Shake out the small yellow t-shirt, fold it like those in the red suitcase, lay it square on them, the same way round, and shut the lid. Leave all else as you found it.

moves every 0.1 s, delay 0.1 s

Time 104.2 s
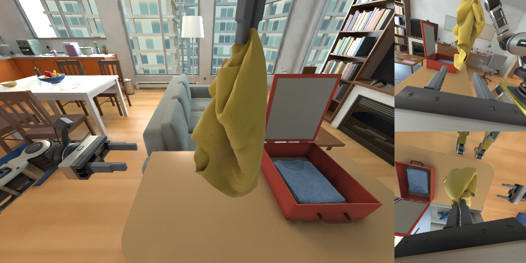C535 R516505315500600500409500458005e569481277 L456565314600500500500500400060e381576246 E500534

hold
hold
hold
hold
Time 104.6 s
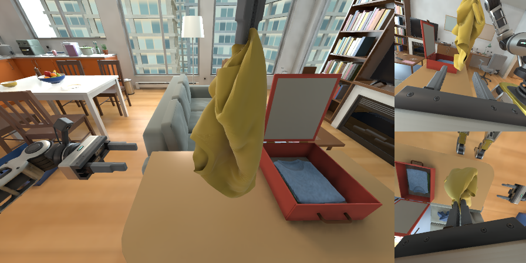C535 R516505315500600500409500458005e569481277 L456565314600500500500500400060e381576246 E500534

hold
hold
hold
hold
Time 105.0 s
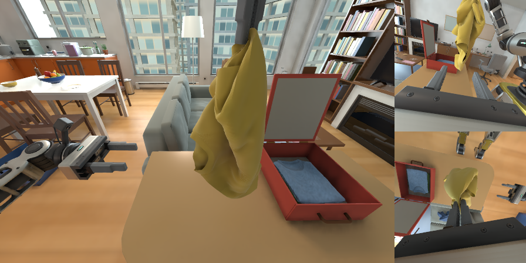C535 R516505315500600500409500458005e569481277 L456565314600500500500500400060e381576246 E500534

hold
hold
hold
hold
hold
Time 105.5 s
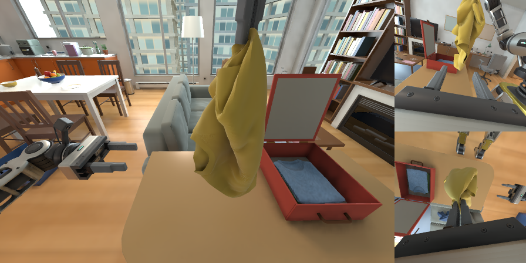C535 R516505315500600500409500458005e569481277 L456565314600500500500500400060e381576246 E500534

hold
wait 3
L513508498500500496500
L526517497500501492500
L532520496500501491500
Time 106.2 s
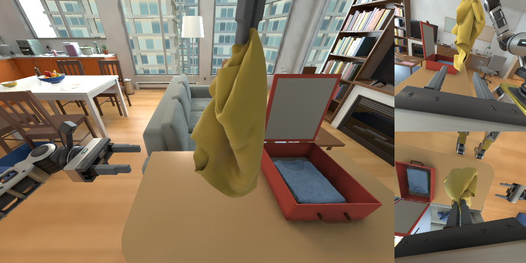C535 R516505315500600500409500458005e569481277 L461568313600494499499500400060e384581246 E500534

L532520496501501491503
L531521496501501491500
L530520496500501491500
L531520496500501491500
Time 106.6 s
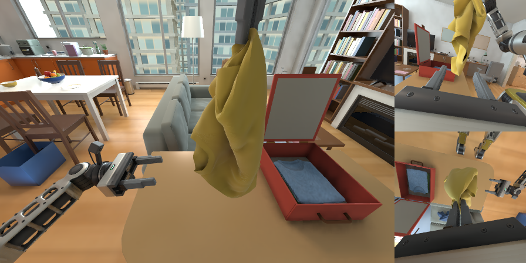C535 R516505315500600500409500458005e569481277 L475577312598480497497501400063e395592246 E500534

L531520496500501491500
L530520496500501491500
L530521496500501491500
L531521496500501491500
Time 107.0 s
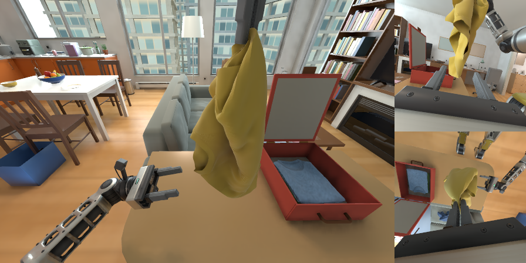C535 R516505315500600500409500458005e569481277 L490587310594465495496502400063e409601246 E500534

L531520496500501491503
L530520496501501492500
L528519497501501492500
L517512498500500495500
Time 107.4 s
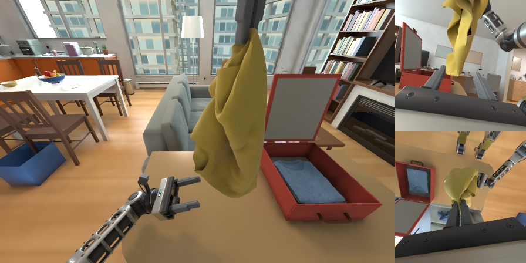C535 R516505315500600500409500458005e569481277 L502595308589454494495504400066e424606247 E500534

L506504499
hold
hold
hold
hold
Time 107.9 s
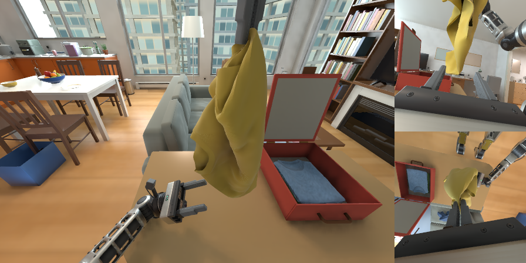C535 R516505315500600500409500458005e569481277 L503596308588453494495503400066e425606247 E500534

hold
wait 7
L510494500
L521488499
L526486498
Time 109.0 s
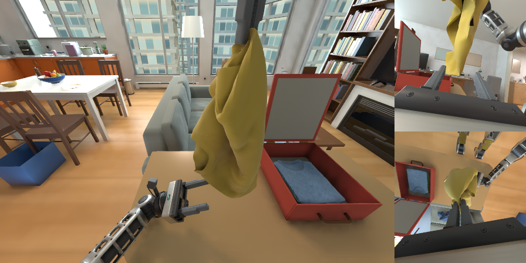C535 R516505315500600500409500458005e569481277 L508593308588453494495503400066e427607247 E500534

L525487498
L524486498500501500500
L523487498
L514492499
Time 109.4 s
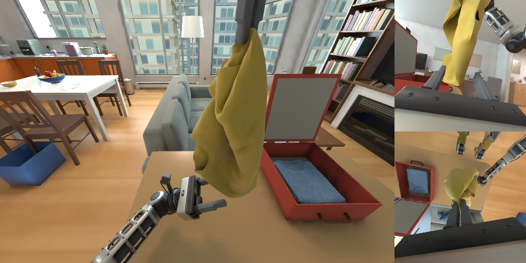C535 R516505315500600500409500458005e569481277 L518587307588453493494503400066e433607249 E500534

L505497499
hold
hold
hold
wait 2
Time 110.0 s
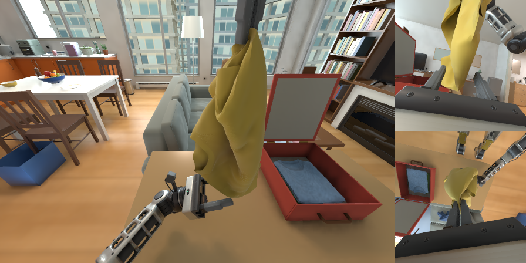C535 R516505315500600500409500458005e569481277 L519587307588453493494503400066e433607249 E500534

hold
hold
L500500500500500500466
hold
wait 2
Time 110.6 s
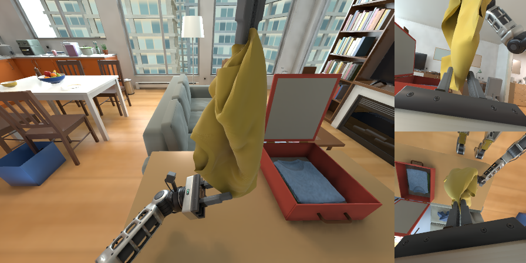C535 R516505315500600500409500458005e569481277 L519587307588453493494503400032e433607249 E500534

L500500500500500500468
hold
hold
hold
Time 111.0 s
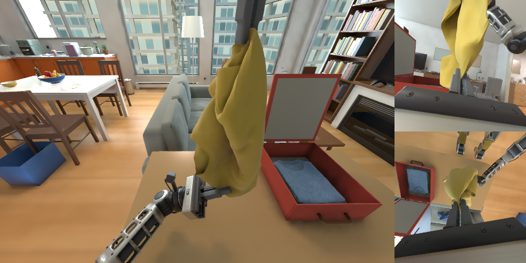C535 R516505315500600500409500458005e569481277 L519587307588453493494503400003e433607249 E500534

hold
hold
hold
hold
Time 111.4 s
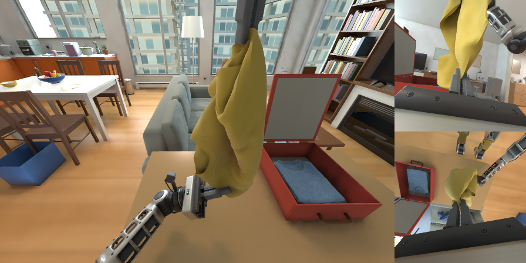C535 R516505315500600500409500458005e569481277 L519587307588453493494503400003e433607249 E500534

hold
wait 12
R506503500500501500500 L492493501499499507500e480496503
R511507499500502500500 L485485501499499513500
R513508499500503500500 L482482501500499516500
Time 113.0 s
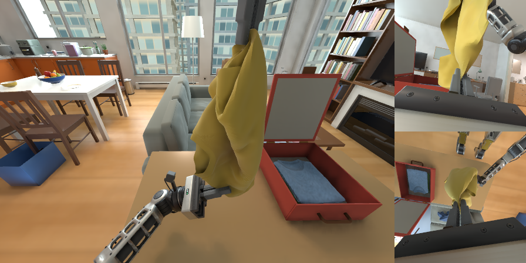C535 R518506315500600501409500459005e572482277 L517585307591460495495502400003e425605250 E500534

R513508500499503499500 L482482502500499516500
R513508500499503500500e512502496 L482482502500499515500
R513508499500503500500 L482482501500499515500
R514507498500503500500 L482482501500499515500
